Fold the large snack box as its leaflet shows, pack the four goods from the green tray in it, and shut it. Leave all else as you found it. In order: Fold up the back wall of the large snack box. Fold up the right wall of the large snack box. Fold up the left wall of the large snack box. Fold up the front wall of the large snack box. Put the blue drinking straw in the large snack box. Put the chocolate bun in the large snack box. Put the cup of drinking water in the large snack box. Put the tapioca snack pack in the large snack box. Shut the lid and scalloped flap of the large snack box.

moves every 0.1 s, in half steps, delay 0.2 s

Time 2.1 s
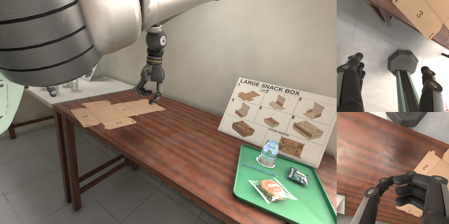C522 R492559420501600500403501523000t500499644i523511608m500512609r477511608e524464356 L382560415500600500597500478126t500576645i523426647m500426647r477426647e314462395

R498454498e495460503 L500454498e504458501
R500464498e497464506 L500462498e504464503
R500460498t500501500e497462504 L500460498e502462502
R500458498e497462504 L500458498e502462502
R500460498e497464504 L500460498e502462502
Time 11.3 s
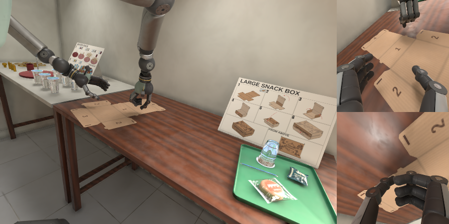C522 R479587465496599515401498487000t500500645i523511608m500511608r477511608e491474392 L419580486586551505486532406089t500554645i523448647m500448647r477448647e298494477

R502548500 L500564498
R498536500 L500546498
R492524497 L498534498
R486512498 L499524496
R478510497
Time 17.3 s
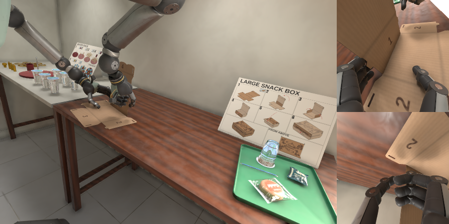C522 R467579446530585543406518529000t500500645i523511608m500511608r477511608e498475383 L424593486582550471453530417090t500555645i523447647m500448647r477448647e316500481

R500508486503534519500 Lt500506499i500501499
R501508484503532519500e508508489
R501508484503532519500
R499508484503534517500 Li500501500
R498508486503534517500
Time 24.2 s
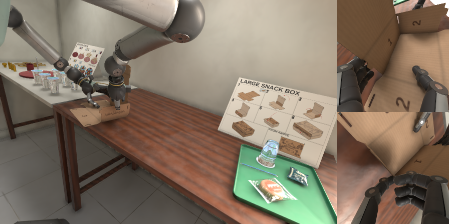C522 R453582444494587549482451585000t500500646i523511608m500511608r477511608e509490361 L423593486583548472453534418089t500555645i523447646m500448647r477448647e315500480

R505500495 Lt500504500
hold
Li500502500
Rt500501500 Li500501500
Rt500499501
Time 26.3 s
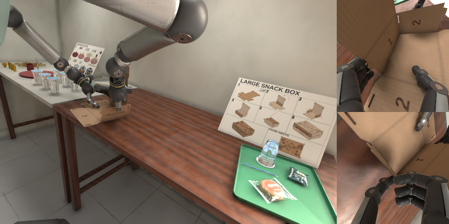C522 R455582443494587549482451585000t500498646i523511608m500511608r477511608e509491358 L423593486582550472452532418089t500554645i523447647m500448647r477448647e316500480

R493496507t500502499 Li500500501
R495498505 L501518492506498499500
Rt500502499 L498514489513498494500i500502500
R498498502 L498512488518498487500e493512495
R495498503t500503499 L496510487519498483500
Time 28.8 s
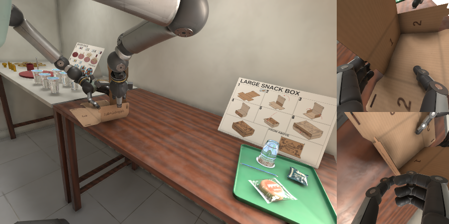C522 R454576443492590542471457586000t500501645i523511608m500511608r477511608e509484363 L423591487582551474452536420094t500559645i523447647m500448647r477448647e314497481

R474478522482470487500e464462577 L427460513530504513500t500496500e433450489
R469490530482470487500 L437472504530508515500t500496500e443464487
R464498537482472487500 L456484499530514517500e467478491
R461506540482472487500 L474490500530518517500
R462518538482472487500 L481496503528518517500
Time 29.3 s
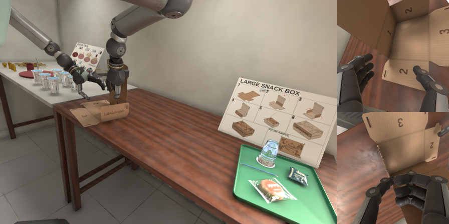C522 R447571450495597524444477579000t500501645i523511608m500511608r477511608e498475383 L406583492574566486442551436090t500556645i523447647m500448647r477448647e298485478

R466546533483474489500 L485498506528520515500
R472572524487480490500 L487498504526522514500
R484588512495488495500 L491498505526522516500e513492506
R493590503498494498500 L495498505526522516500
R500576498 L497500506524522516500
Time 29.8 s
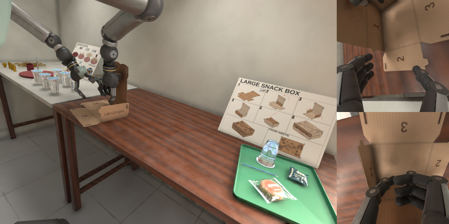C522 R439586459500599510427493568000t500501645i523511608m500511608r477511608e481482400 L402583494562578492425555463090t500555645i523447647m500448647r477448647e299480479

R501556496 L498498510524522516500
R501528496 L496500512524522516500
R499510496 L496502510524524516500
Rt500497502 L498502512524524516500e525502508
L502502512524524516500
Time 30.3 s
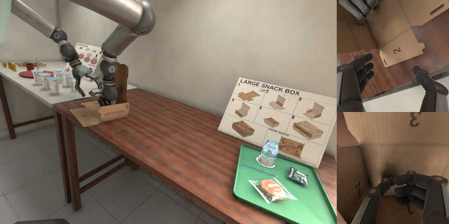C522 R440597459501600510427494568000t500503643i523511608m500511608r477511608e478489401 L401583497549587499413548492090t500555645i523447647m500448647r477448647e305477482

Rt500496503 L500504510522522518500
Rt500495503 L502502511522522518500
Rt500495504 L503502507520520517500
Rt500494504 L502502502516518515500
L500500500509510509500
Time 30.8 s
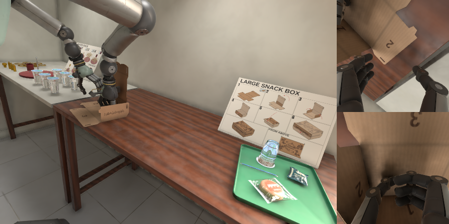C522 R440597459500600510426494567000t500503643i523511608m500511608r477511608e478489401 L401584500535593509408533519090t500555645i523447647m500448647r477448647e313476484

Rt500493504
Rt500493505 L500498498500500500500
Rt500493505
Rt500492505 Lt500499500
Lt500486505i500505503m500505503r500505503
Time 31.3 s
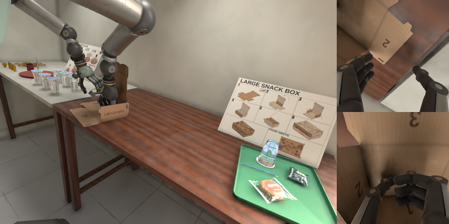C522 R439597459500599510426493567000t500502644i523511608m500511608r477511608e478489401 L401585500532594511408529525090t500555645i523447647m500448647r477448647e315475484

Rt500492505 Lt500461507i500520508m500519507r500519507
Lt500437502i500534509m500532509r500532509
Rt500491505 Lt500421486i500537506m500534506r500534506
Lt500432478i500530502m500526503r500526503
Rt500491505 Lt500453478m500514500r500514500
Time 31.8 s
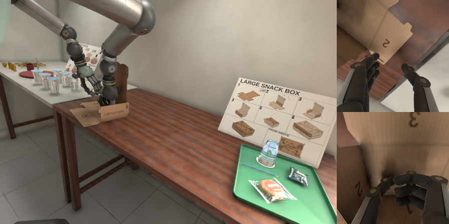C522 R439597459500599510426493567000t500501644i523511608m500511608r477511608e478489401 L401585500532594510408529525019t500507652i523472656m500471656r477471656e315475484

Lt500478487i500505500r500506500
Rt500490505 Lt500489493i500503497m500518496r500509496
Lt500500497i500506485m500526484r500511485
Lt500514501i500505466m500524466r500507466
R501512496t500490505 Lt500520500i500501458m500519457r500500458
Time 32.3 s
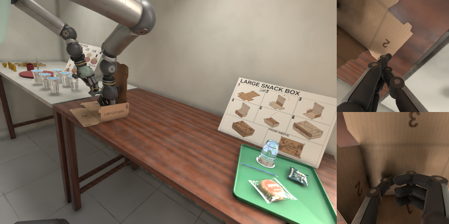C522 R439597459500599510426493567000t500501645i523511608m500511608r477511608e478489401 L401585500532594510408529525000t500480644i523492652m500472656r477492652e315475484

Lt500520501i500493467m500514460r500493467
Rt500489505 Li500492483m500514472r500491483
Lt500509501m500501490
Lt500504500i500497498m500499496r500497498
L502504500i500498499m500500496
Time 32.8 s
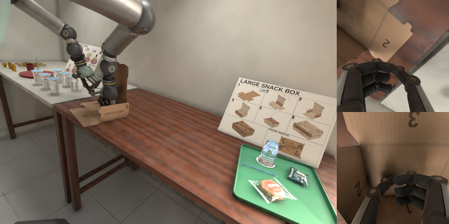C522 R439597459500599510426493567000t500501645i523511608m500511608r477511608e478489401 L401585500532594510408529525000t500500645i523491609m500487614r477490609e315475484

L500534502t500500501m500501496
L499564506t500500501m500501497e514548500
L500562502
Rt500489506 L502542498m500501499
L507524493
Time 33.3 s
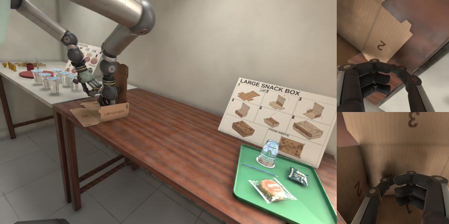C522 R439597459500599510426493567000t500500645i523511608m500511608r477511608e478489401 L401595501532594510407529525000t500501644i523489608m500487609r477489608e317482484

L510512489t500499501m500501500
L513506484t500499501m500501500
L513506482
L510504485t500502502
Rt500489505 Lt500502503
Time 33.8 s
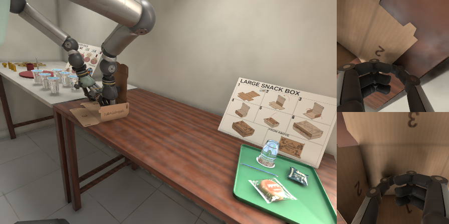C522 R439597459500599510426493567000t500500645i523511608m500511608r477511608e478489401 L402598500532594511407529524000t500498643i523489608m500488608r477489608e319484484

Rt500489505 L508500485t500502503
L508494487
L506484487
L506476487
Rt500489505 L506468487494502497500t500498499
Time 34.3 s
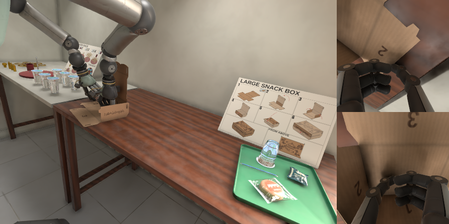C522 R439597459500599510426493567000t500500645i523511608m500511608r477511608e478489401 L404596499532594511407529525000t500503648i523489608m500489608r477489608e320483485

L506464485491504493500
L509464481489506490500
L513466480487506490500t500495498
Rt500490504 L516470476485506490500t500494497
L520474473484506487500t500493497e492494499
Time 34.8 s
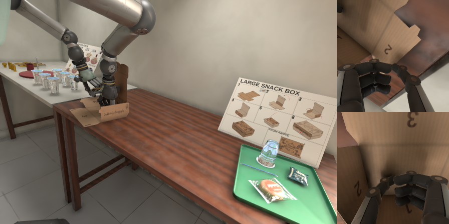C522 R439597459500599510426493567000t500500645i523511608m500511608r477511608e478489401 L405587497538592505410536525000t500506648i523489608m500489608r477489608e315480484

L523480471486506488500t500492496
L523486471488506488500t500492496
Rt500491504 L522496473487506490500t500493496
Rt500492504 L522502477489504492500
L520500479t500499499
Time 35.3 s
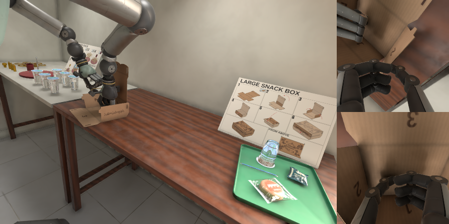C522 R439597459500599510426493567000t500499644i523511608m500511608r477511608e478489401 L410582491547588492415547525000t500497643i523489608m500489608r477489608e312480484

L517500480
L515498482t500502501
Rt500492505 L513496484
L510496487t500503502
L510496487t500503502
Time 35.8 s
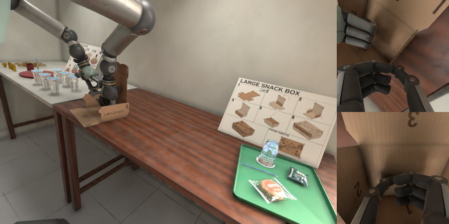C522 R439597459500599510426493567000t500500644i523511608m500511608r477511608e478489401 L414582487549587489417550524000t500497643i523489608m500489608r477489608e314481484

L510498489
L510498487500502500500t500502501
hold
hold
L499504496
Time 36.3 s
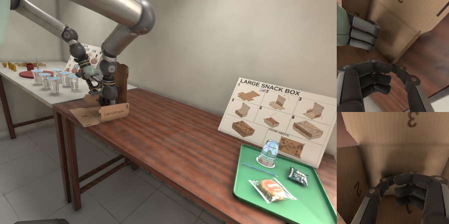C522 R439597459500600510426494567000t500500644i523511608m500511608r477511608e478489401 L415581486549587490417549524000t500502646i523489608m500489608r477489608e315481484

L491506503
Rt500493505 L488506510t500498499
L485502516
Rt500492505
hold
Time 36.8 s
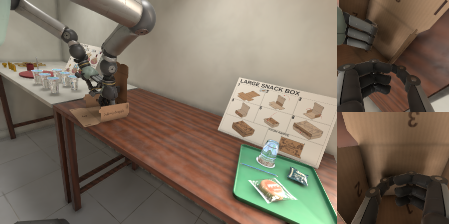C522 R439597459500599510426493567000t500501644i523511608m500511608r477511608e478489401 L414582488548587489417550525000t500501645i523489608m500489608r477489608e314481484

L502500500
hold
R500512498t500491504 L497498495500498502500
R505512505 L475486482499492506500e482484497
R512512512e491502505 L451474464500484512500e466476495
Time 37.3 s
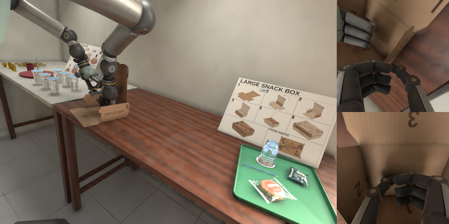C522 R439597459500600510426493567000t500501645i523511608m500511608r477511608e478489401 L413582488548587489416549524000t500500645i523489608m500489608r477489608e313481484

R512512512 L439470440499478516500e457480489
L436474421501474518500e459484490
R504510499 L443492412503472519500e483494495
Rt500491505 L454514408503472519500e512506504
L466538406501472518500e545518513
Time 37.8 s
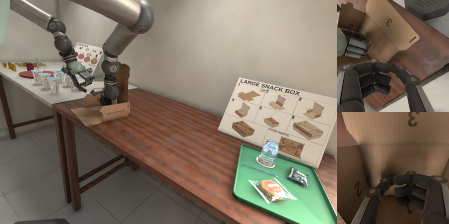C522 R440597461500600510426493567000t500501644i523511608m500511608r477511608e477488402 L397577472537593499407537506000t500500645i523489608m500489608r477489608e304477481

L480552410499476518500e574528518
L499542419497482518500
L512526427496486515500
Rt500490505 L511510457498492510500
L504502485
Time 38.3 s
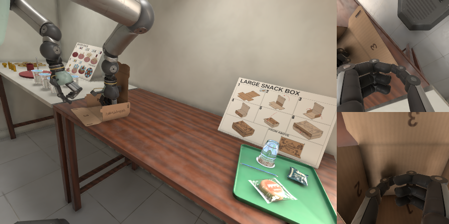C522 R440597461500600510426493567000t500501644i523511608m500511608r477511608e477488402 L393587449522597504403522487000t500500645i523489608m500489608r477489608e323483485

hold
hold
hold
hold
L504500501
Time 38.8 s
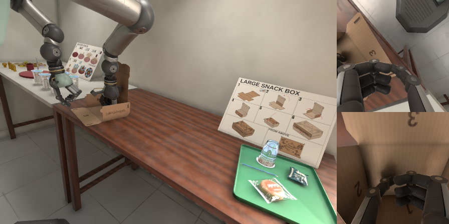C522 R440597461500600510426493567000t500501644i523511608m500511608r477511608e477488402 L393587447520598504403521486000t500500645i523489608m500489608r477489608e326483485

hold
hold
hold
L502526500
L501548504500502500500
Rt500490506 L501550504
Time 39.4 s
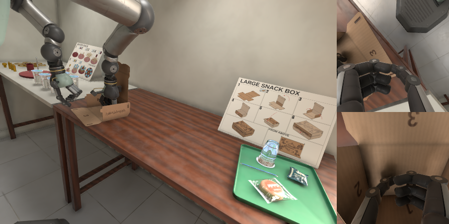C522 R440597461500600510426493567000t500501644i523511608m500511608r477511608e477488402 L394589448520598504403521486000t500500645i523489608m500489608r477489608e326484485

L504538503
L508524503
L511512508e510504500
Rt500489505 L514508512t500501501e510496504
L514506514
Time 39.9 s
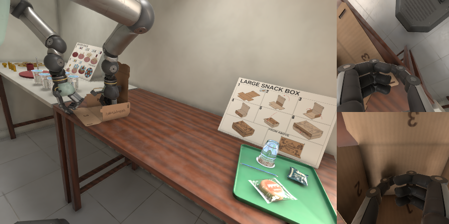C522 R440597461500599510426493567000t500501645i523511608m500511608r477511608e477488402 L395598449520598504403521487000t500498643i523489608m500489608r477489608e327490484

L514504514
Rt500489505 L512504512t500503503
L511498510
L509492507t500503503
L507482507
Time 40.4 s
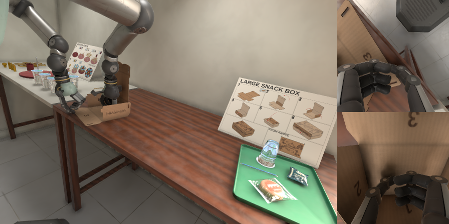C522 R441597461500599510426493567000t500500645i523511608m500511608r477511608e477488402 L396598451520598503403520487000t500500645i523489608m500489608r477489608e328489485

L507472507
L507466505502500498500t500499500
L509464507505500495500t500497499
L513462510507498493500
L514462512509498491500
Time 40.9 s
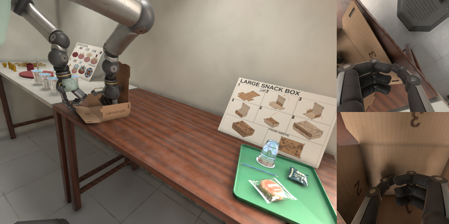C522 R441597462500599510427493567000t500501645i523511608m500511608r477511608e477488402 L398591452522598505403522487000t500504648i523489608m500489608r477489608e327485485

L518466515509500491500t500495498
L522470518509500491500t500494498e500482502
L523476520507500491500t500493497e498484502
L525484520507500491500
Rt500489505 L525492522507500493500t500493496
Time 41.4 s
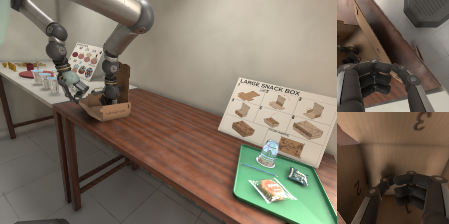C522 R441597462500599511427493568000t500501645i523511608m500511608r477511608e477488402 L401583456528595511405530488000t500504647i523489608m500489608r477489608e325481486

Rt500489505 L527498522507500493500t500493496
L527504520t500495497
L524504518t500497499
L520498515t500498500
L516494513t500499500
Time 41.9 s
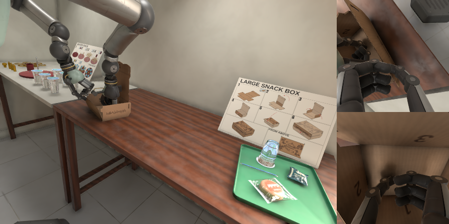C522 R441597462500599510426493567000t500500645i523511608m500511608r477511608e477488402 L407583461532593515406534490000t500497643i523489608m500489608r477489608e326481486

L513496510t500501501
Rt500490505 L513496510
L513498508t500502501
L513498508t500502501
L509500507
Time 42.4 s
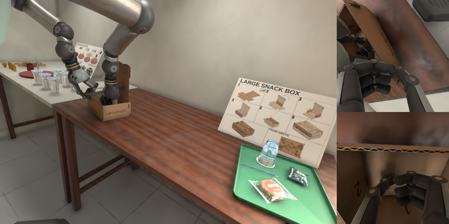C522 R441597462500599510427493567000t500500645i523511608m500511608r477511608e477488402 L410582464532593515406534490000t500498644i523489608m500489608r477489608e328481486

L503500505
L495502495t500499500
L486502488
L481504481e494502497
L483502481e496498499
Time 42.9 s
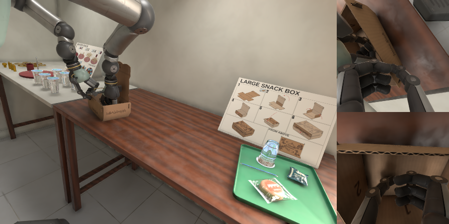C522 R441597462500599510427493567000t500500645i523511608m500511608r477511608e477488402 L410582463532593515407534490000t500500645i523489608m500489608r477489608e327481486

L490500488
hold
Rt500491504 L500500498t500501500
hold
R499508492 L498496500
R499482494 L480476513502508500500
